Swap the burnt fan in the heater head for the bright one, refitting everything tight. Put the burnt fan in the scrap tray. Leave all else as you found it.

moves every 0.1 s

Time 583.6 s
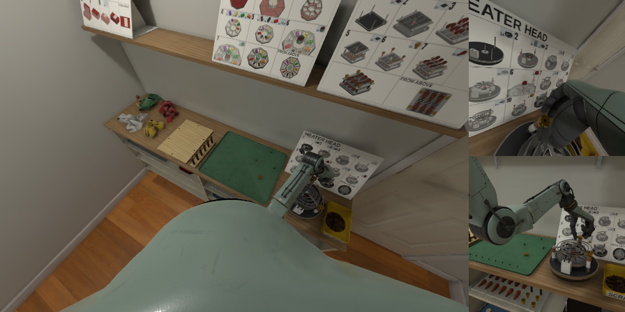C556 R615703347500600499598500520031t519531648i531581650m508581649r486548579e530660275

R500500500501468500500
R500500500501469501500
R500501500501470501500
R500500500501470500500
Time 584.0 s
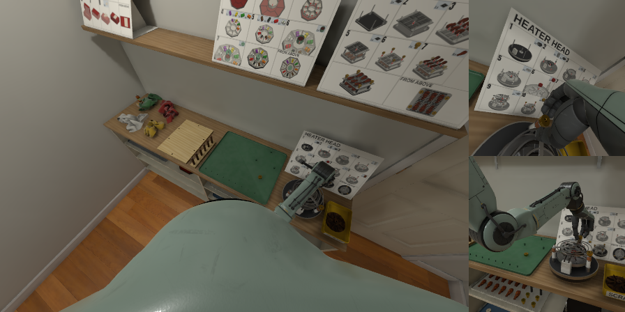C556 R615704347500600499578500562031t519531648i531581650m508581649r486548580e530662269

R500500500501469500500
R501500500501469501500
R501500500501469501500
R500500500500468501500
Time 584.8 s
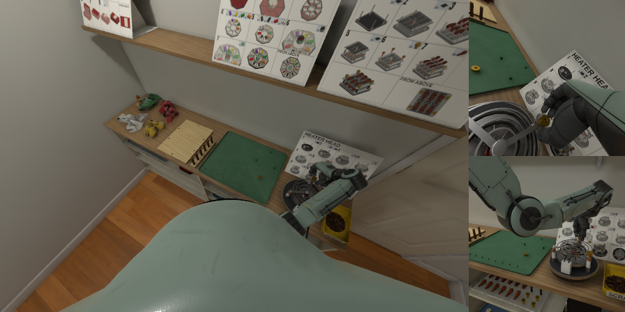C556 R615704347501600500488501599031t519531648i531581650m508581649r486548580e548654272

R501500500500462502500
R500499500500465502500
R500499500500468501500
R499499500500471501500
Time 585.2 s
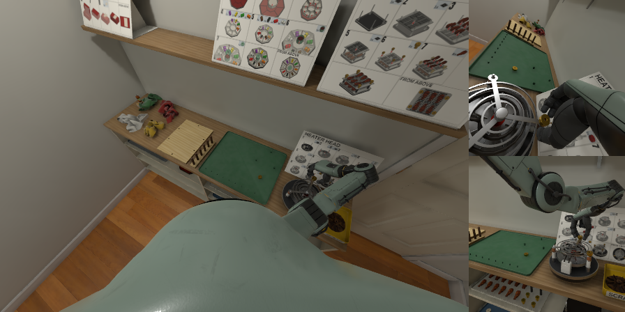C556 R616704346501600500441500580031t519531648i531581650m508581649r486548580e563640280

R499498500500474501500
R500498500500480500500
R500499500499489500500
hold
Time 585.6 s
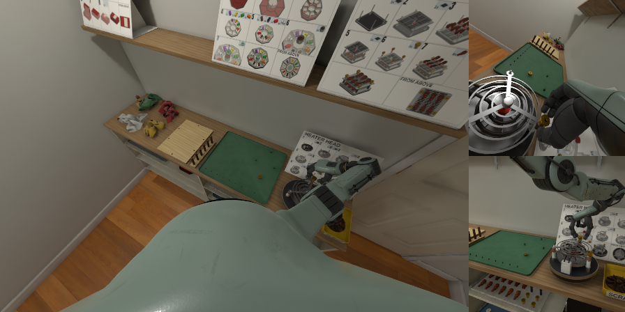C556 R615704346500600500423500563031t519531648i531581650m508581649r486548580e571628286

hold
hold
hold
Ri500501500
Rt500503500i500497500m500497500
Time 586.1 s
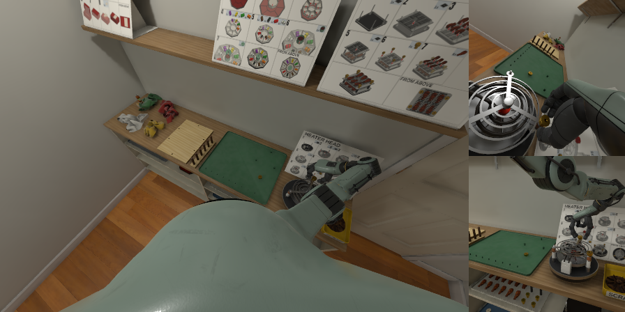C556 R615703346500600500423500564031t519531648i531581650m508581649r486548580e571628287

Rt500504500m500496500
R500500500500501500500
Rt500503500i500496500m500496500
Rt500503500m500496500
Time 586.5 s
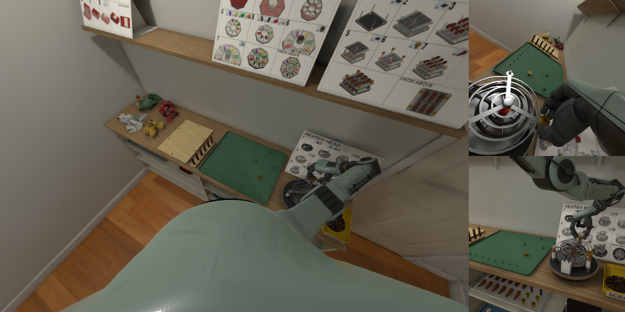C556 R616704347500600500424500564022t519535648i531577650m508576649r486548580e571628286

Rt500503500i500496500m500496500
R500499500500502500500t500499500i500496500m500496500
R500500500500510500500i500496500m500501500
R499500500500519500500t501505499i500499499m500499499r500500499
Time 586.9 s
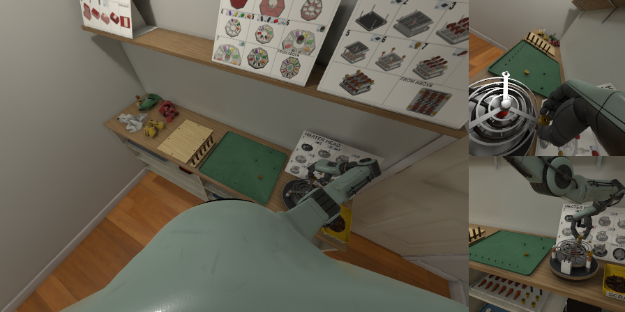C556 R616704346500600499431500572021t519535648i531574650m508574650r486548580e569631285

R499500499501526500500t501511498i499497499m499496499r500500497
R500500500501529500500t502515496i499496498m499494498r500500496
R499500500500531500500i499495499
R499500501500535500500i499494498m500493497r500500497
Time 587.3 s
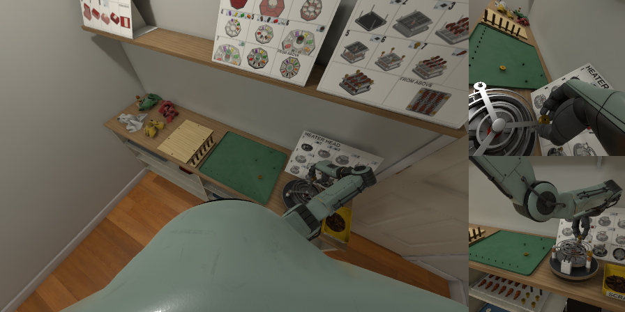C556 R616703346500600500469500595017t519538648i531574650m508574650r486548576e558646277

R499500501500538499500r500500497
R499500500500538499500r500500497
R499500500501537499500t501513497r500501497
R500500501501535500500r500501497
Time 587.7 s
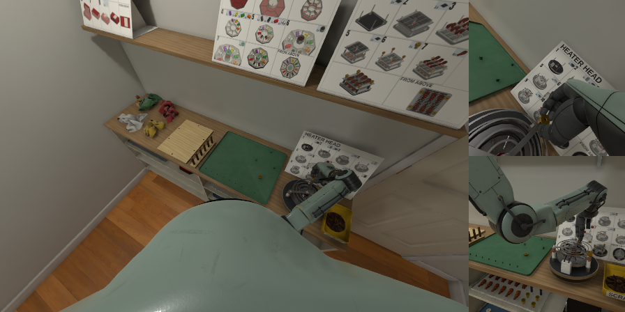C556 R616703346500600500525500597017t519537648i531573649m508573649r486549572e543657270

R500500501500533500500
R500500501500532499500r500501497
R499500501500531499500
R500500501499531499500
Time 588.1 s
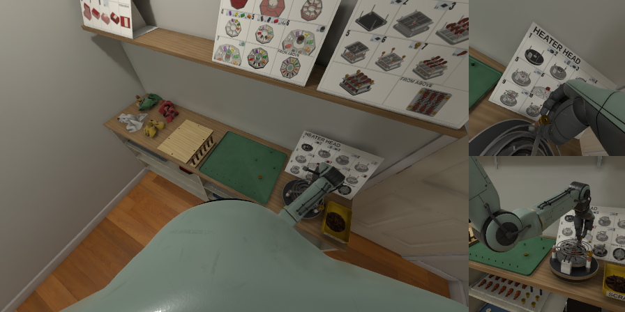C556 R616703346499600501567500574017t518537648i531573649m508573649r486550569e534661268

R500500501499530499500r500502499
R500500501500530499500
R500500501500531500500
R500500501499532500500
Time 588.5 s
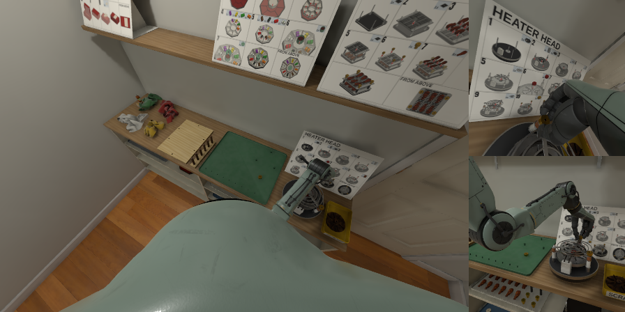C556 R615703347499600501594500535017t518537648i531573649m508573649r486552568e529662270

R500500501499532500500
R500500501499533500500
R500500501499535500500
R500501501499537500500
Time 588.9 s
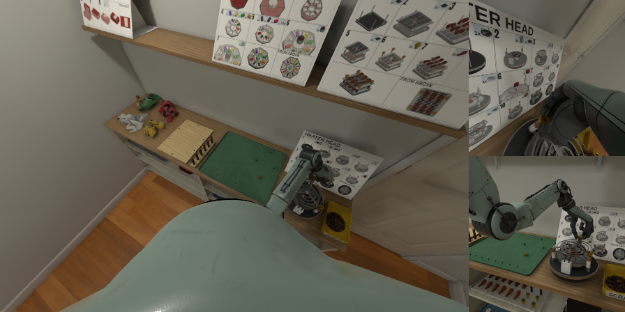C556 R615704347500600501599500484017t518537648i531573649m508573649r486552568e531659279

R501501500499539500500
R501500500498540500500
R500500501498540500500
R501500500499536501500
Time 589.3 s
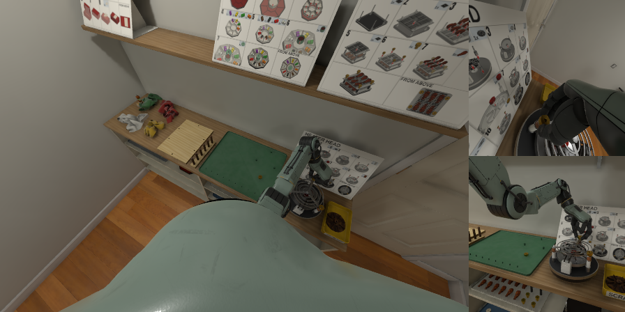C556 R616704347501600501573500432017t518537648i531573649m508573649r486552568e538649293

R500500500499532501500
R500500500499530501500t503514496i499496499
R500500500499528501500
R500500500499522501500
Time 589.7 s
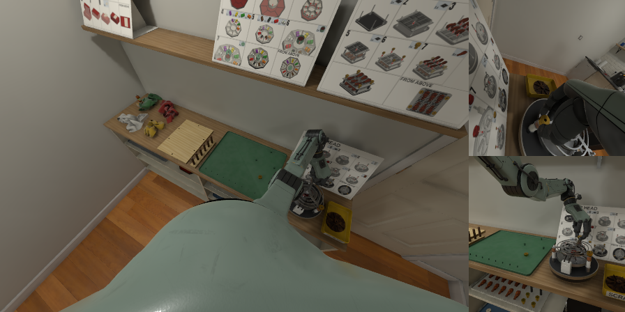C556 R616704347501600500537500407017t518537648i530573649m508573649r486552568e548635305

R501500499499512501500
hold
R500500499
hold
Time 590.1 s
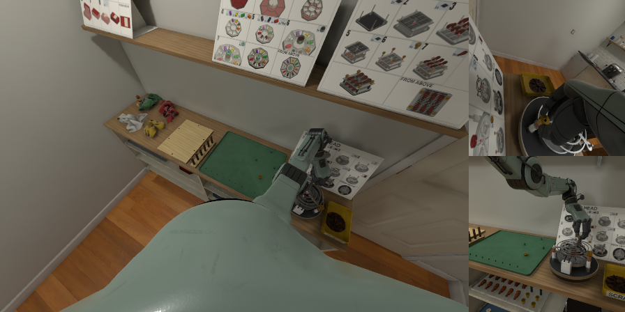C556 R616704347500600500531500405017t518537648i530573649m508573649r486552568e551629308

Rt502509498i500497499m500495498
Rt500502500i500499500m500499500
R500500499500497500500t500499500i500501500m500501500
R500501500500488500500
R500501500500479500500i500501500m500501500
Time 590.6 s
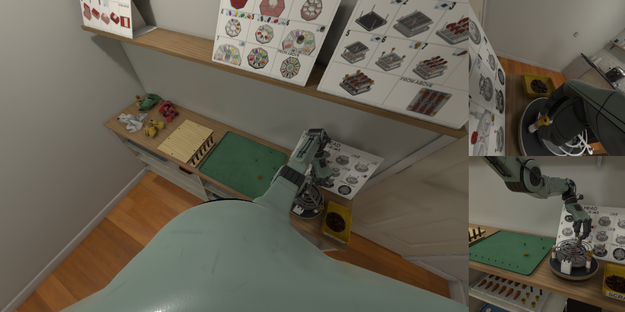C556 R616704347500600500539500408020t518535649i531574649m508574649r486552568e548633306

R499500499500473500500t500500499i500502500m500501500
R499500499500470500500t500497500i500504500m500504500
R500500500500466499500t500495500i500504500m500504500
R500500500501463499500t500496500m500504500r500499501
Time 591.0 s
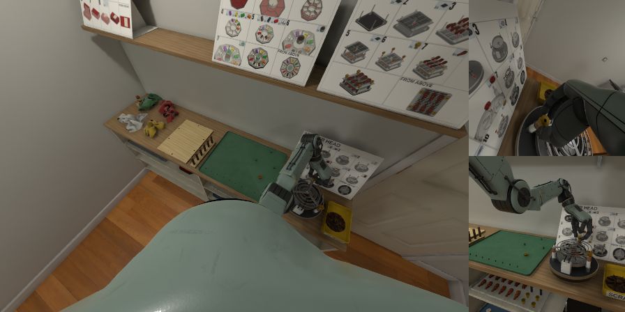C556 R616703347500600499575500434026t518533648i531578649m508578649r486552568e539647295

R499501500501461500500t501499500i500502500m500503500r500498505
R500500500500461500500r500499506
R500500500500463499500i500501500r500499506
R500500500501464499500r500499506
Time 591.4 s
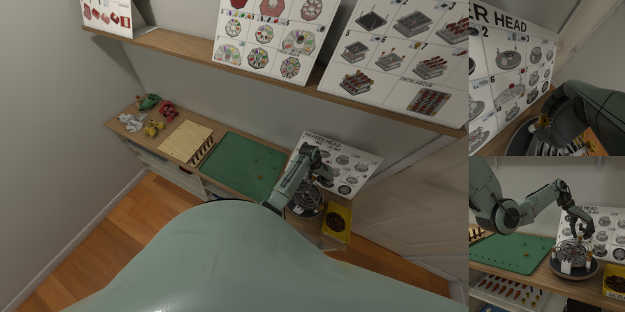C556 R616703347500600499599500486030t519531648i531580649m508581649r486550574e532658281

R500501500501465500500i500501500r500498505
R500500500501467500500r500499504
R500500500501468500500
R500500500501469500500r500500501
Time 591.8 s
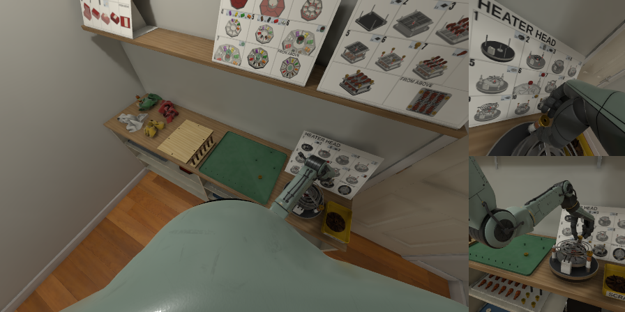C556 R616703347500600499593500536030t519532648i531581649m508581649r486549579e529661272

R500500500501469500500
R500500500501469501500
R500500500501470501500
R501500500501470501500
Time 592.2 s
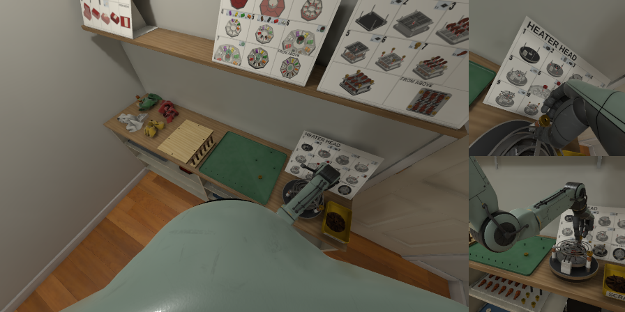C556 R615704346501600499567500574030t519532648i531581649m508581649r486549580e533661268

R501500500501469501500
R500500500501468501500
R500500501500467500500
R500499501500465501500
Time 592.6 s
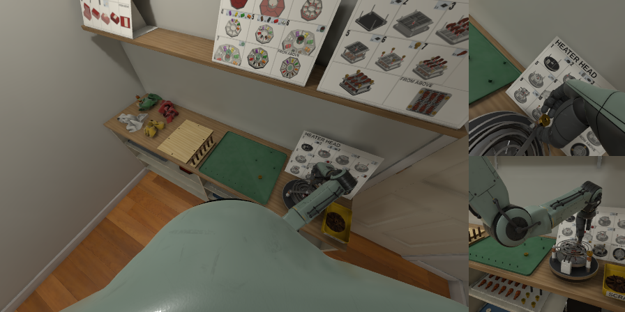C556 R615704347501600500524500597030t519532648i531581649m508581649r486549580e541658269

R501499500500464501500
R501499500500463501500
R500500500500462501500
R500499500500464501500
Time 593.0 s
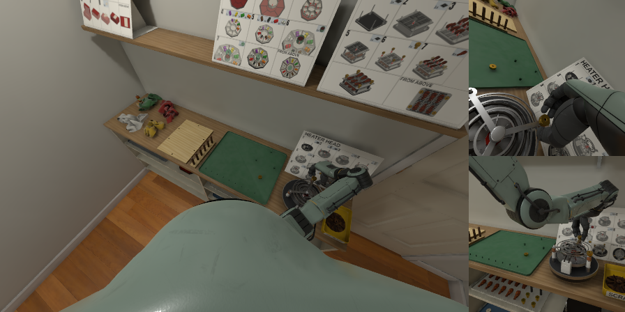C556 R616704347501600500469500595030t519532648i531581649m508581649r486549580e555648275

R500499500500468501500
R500498501500471501500
R499499501499474501500
R500499500499479501500
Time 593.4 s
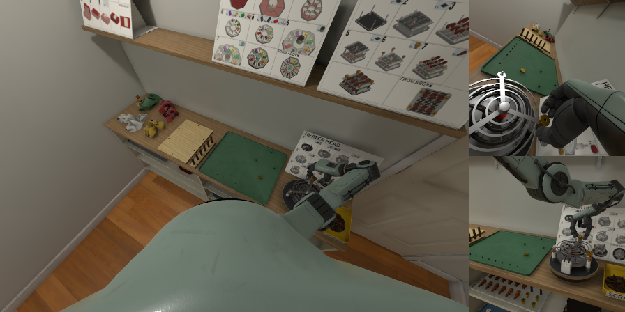C556 R616704347500600500430500571030t519532648i531581649m508581649r486549580e568633284

R500499500500488501500
hold
R499499499
hold
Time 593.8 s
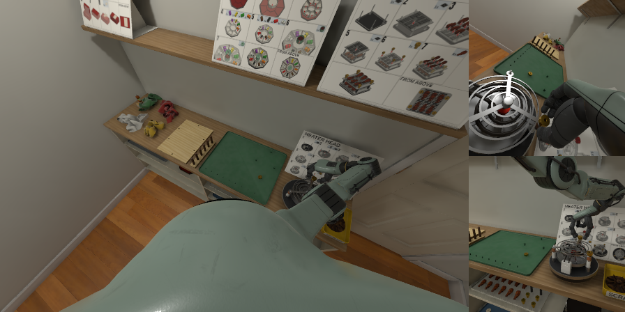C556 R615704347500600500423499563030t519532648i531581649m508581649r486549580e572627287

hold
Rt500502500m500499500
Rt500504500i500497500m500496500
R500500500500501500500t500504500
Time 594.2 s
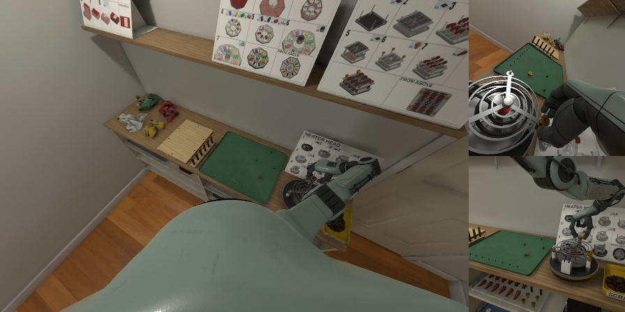C556 R615704347500600500423500564028t519533648i531580649m508579650r486549580e572627287

Rt500504500i500497500m500496500
Rt500504500i500497500m500496500
Rt500499500i500497500m500496500
R500500500500501500500i500497500m500496500
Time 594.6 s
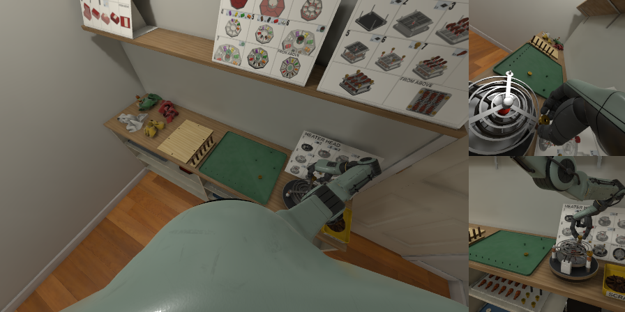C556 R616703347500600500423499564021t519536649i531576649m508575650r486549580e571628287

R500500500500503500500i500497500m500501500
R500500500500510499500i500497500
R500500499500518500500i500496500
R499500499500525500500t501503500i499500500m500498500
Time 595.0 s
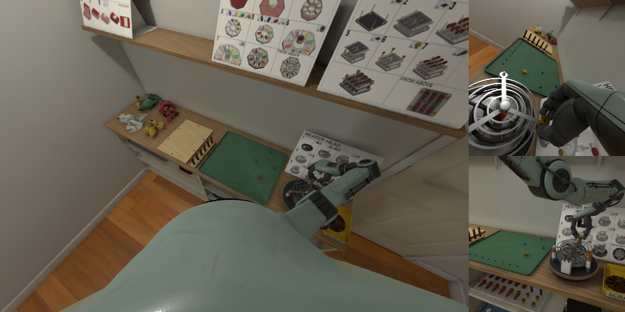C556 R615704346500600500434500575021t519534649i531573650m508575650r486549580e567635283

R500500500500529500500t501509498i499498499m500494498r500500498
R500501500500532500500t502514496i499495498m500492497r500500496
R500501500500535500500t502514496i499493498
R500500500500538499500i499493498m500493498r500500496
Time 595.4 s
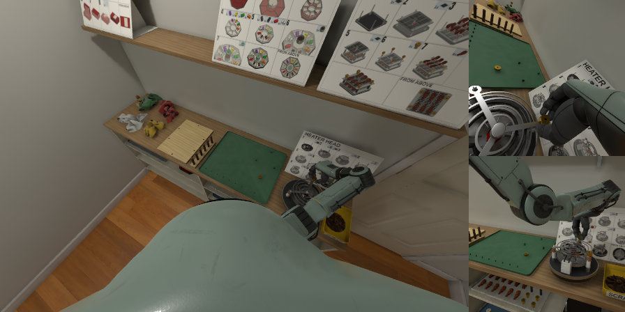C556 R616704346499600499477500597017t520538648i531574650m508573649r486549576e554649274

R499500500500538499500r500500497
R499500501501536499500i499492498r500500497
R500501501501534499500r500501497
R500500500500533499500
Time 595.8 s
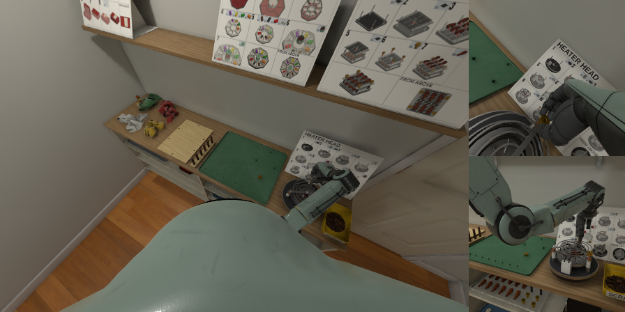C556 R616704347500600500531500595017t519537648i531573650m509572650r486549572e540658269

R500500500500532500500t501514497i498494498r500501497
R500501500500531500500
R500501500499530499500t501514496m499494497r500501497
R500501500499530499500
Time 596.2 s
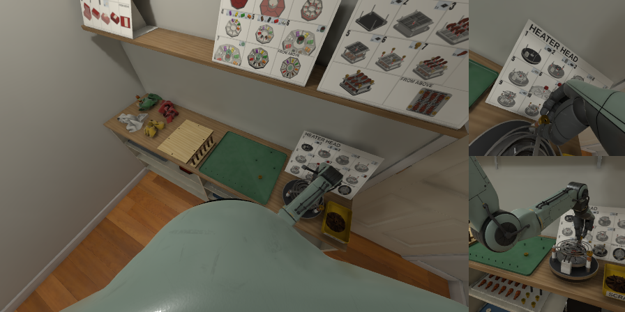C556 R616704347500600500572500570017t519537649i530573650m508572650r486550569e532662268

R500501500500530500500
R500501500500531500500
R500500500499531500500
R500500500499532500500
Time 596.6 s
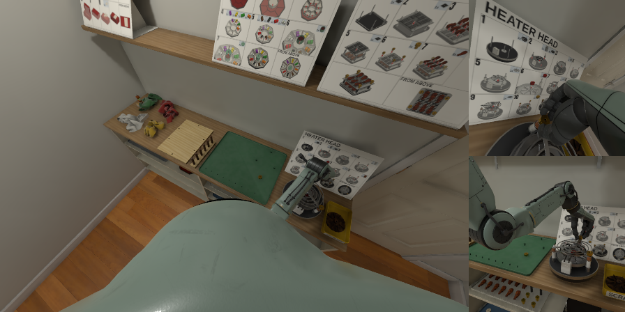C556 R615704347500600500595500530017t519537648i530574650m508573649r486551568e529661272

R500501500500534500500
R500501500500535500500
R500501500499537500500
R500501500499539500500
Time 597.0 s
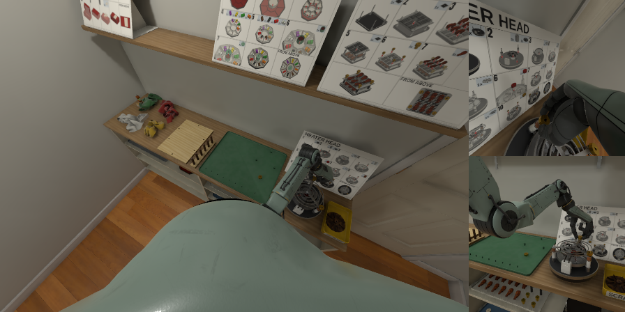C556 R616704347500600501597500477017t518537648i530573650m508573649r486551568e532657282

R501500500499539500500
R501500501499539501500t505514497r500501499
R501500501500537501500
R501500500500533500500
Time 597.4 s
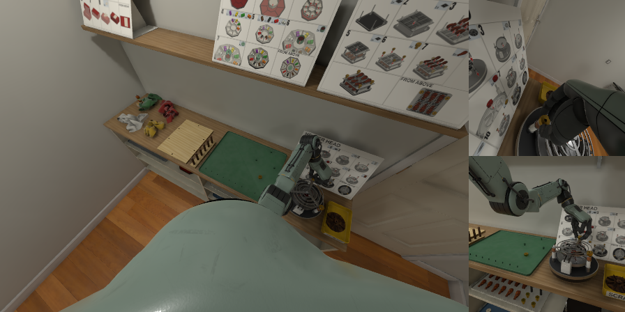C556 R616704347500600500569500427015t516538648i530573649m508572649r486551567e540645296

R500500499499530500500t506512497
R500500500500527501500t507513496
R500500499500522501500
R500500499500512501500
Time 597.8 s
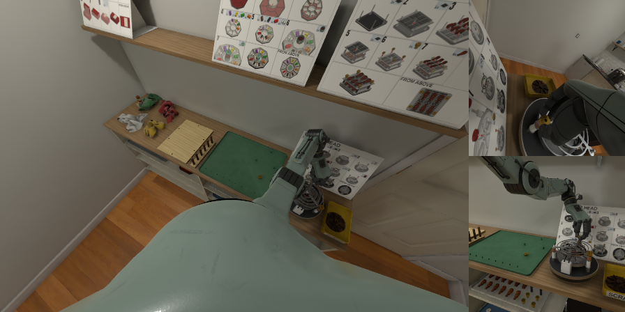C556 R616704347501600500535500406016t517538648i530572649m508572649r486552567e549631307

hold
hold
Rt506512497m500495498
Rt502506499i500498499m500498499
Rt499500500i500501500m500501500
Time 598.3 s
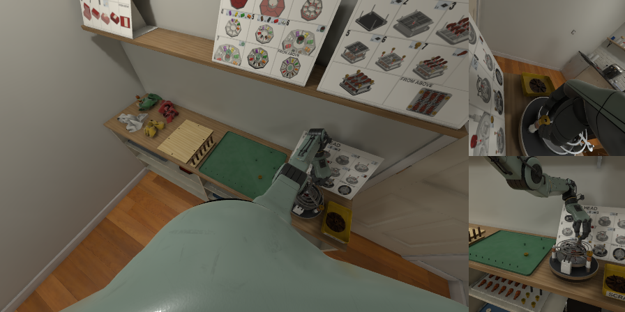C556 R616704347500600500532500405016t517537648i531572649m508572649r486552567e550629308

Rt500499500
Rm500501500
R500499500t501500500i500501500m500501500
R500492500t500499500i500502500m500502500
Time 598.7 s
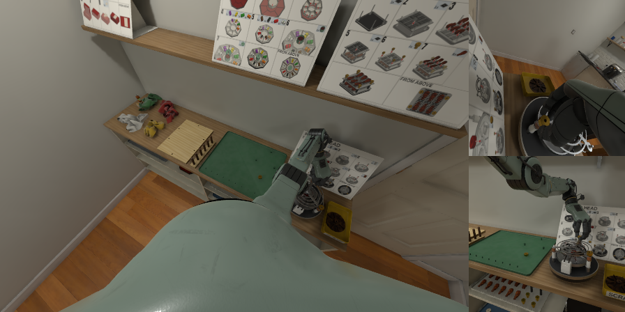C556 R616703346500600500532500405020t517535648i531574650m508574649r486552567e550630308

R499484501500499500500t501495500i500507500m500507500r500499502
R493481502500494500500t502494500r500498506
R487482503500489500500t502496500r500497508
R483485504500485500500t501499500m500502500r500498508
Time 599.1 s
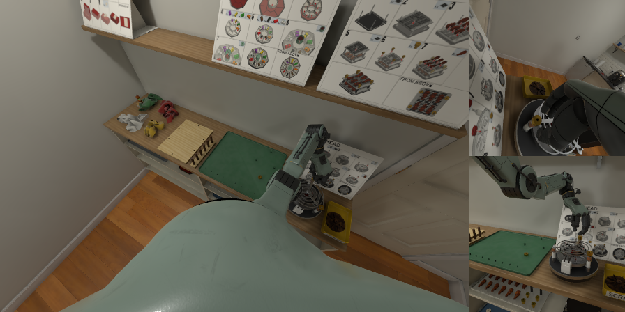C556 R612695347500600500542500409032t519530648i531581650m508581649r486549574e546636304

R478491506500480500500t501501500r500499506
R472498507500475500500r500500504
R468501507500471500500
R465501508500467500500r500500502
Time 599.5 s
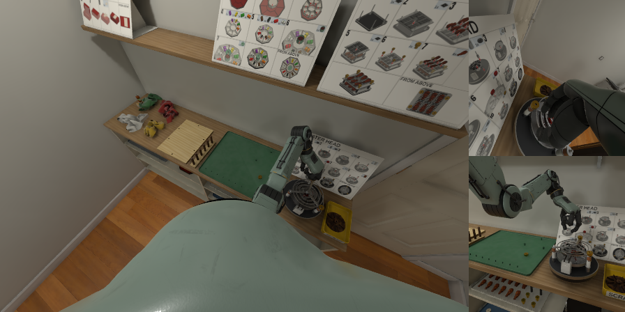C556 R600694350500600500574500433031t519531648i531581650m508581649r486548579e533649296

R462501509500465500500i500501500r500500501
R461501509500464499500
R461504510500464500500
R461508510500464500500
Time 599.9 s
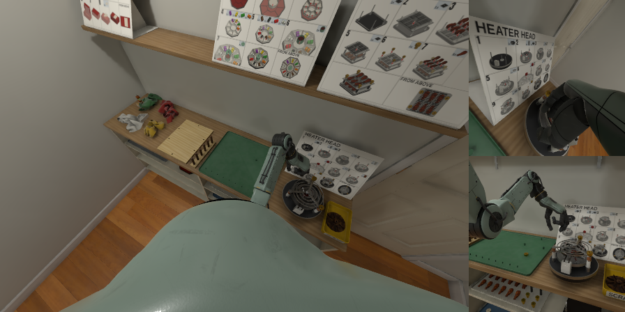C556 R583695355500600500598500480032t519531648i531582650m508581649r486548580e520660283

R462515510500464500500
R462522510500465500500
R461529510501465501500
R461533510501464501500
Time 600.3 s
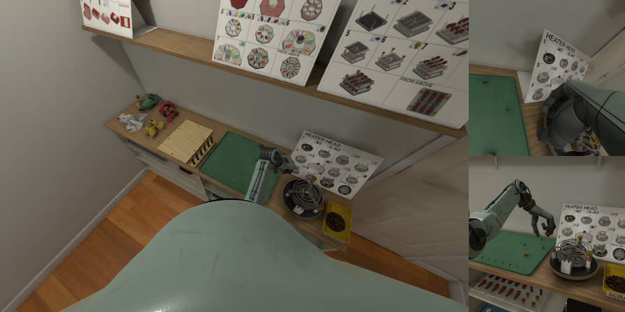C556 R566705359500600499594500534032t519531648i531582650m508581649r486548580e511666268

R462536509501464501500
R462536509501465501500
R464533509501467501500
R469529508502471501500
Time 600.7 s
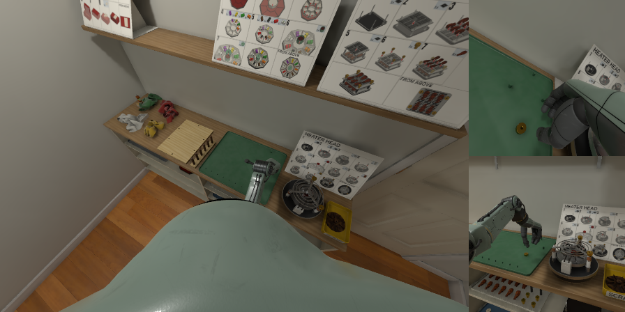C556 R550720362501600499566501575032t519531648i531582650m508581649r486548580e506669257

R476523506502478501500
R484516504501485501500
R491509502501491501500
R496504501
